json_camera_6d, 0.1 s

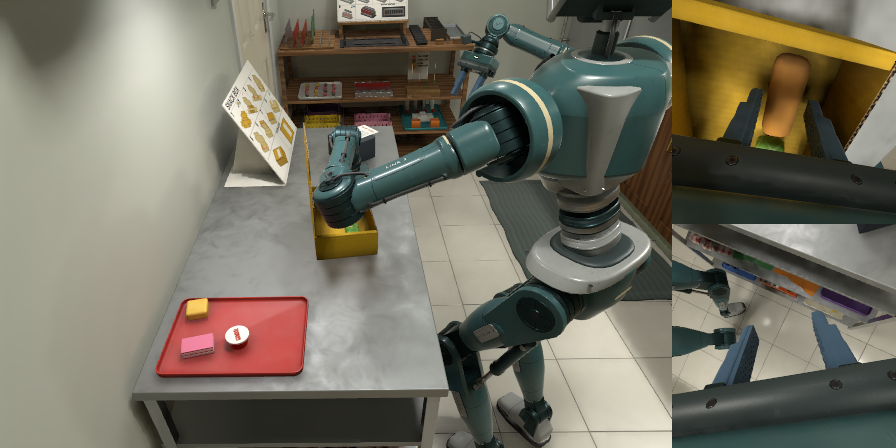R 386 -394 1405, -42 88 21, -59 -44 68, 55. L 35 -41 1256, 4 81 58, 99 -10 6, 43. Base. Camera 1533, -4 -81 -58
{"right": {"position": [0.386, -0.394, 1.405], "rotation": [-0.693, -0.158, -0.703, -0.588, -0.441, 0.678], "gripper": 0.055}, "left": {"position": [0.035, -0.041, 1.256], "rotation": [-0.109, -0.576, 0.810, 0.993, -0.098, 0.064], "gripper": 0.043}, "base": [0.000, 0.000, 0.000]}

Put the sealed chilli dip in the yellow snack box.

{"right": {"position": [0.386, -0.394, 1.404], "rotation": [-0.693, -0.158, -0.703, -0.588, -0.442, 0.678], "gripper": 0.055}, "left": {"position": [0.034, -0.074, 1.220], "rotation": [-0.084, -0.584, 0.807, 0.996, -0.079, 0.046], "gripper": 0.043}, "base": [0.000, 0.000, 0.000]}
